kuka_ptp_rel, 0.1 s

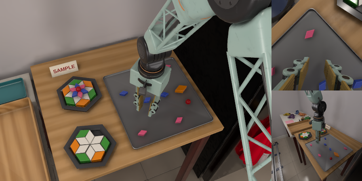R joints -1 37 114 1 28 -128, 721 17 75, 0 1 -100, 79 62 1, 40. Torso joints 149. Camera 184 319 1026, 53 -25 -81, -38 -92 4

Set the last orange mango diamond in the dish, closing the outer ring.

PTP_REL {A1 1.91, A2 0.37, A3 -1.07, A4 0.43, A5 0.66, A6 -1.63}
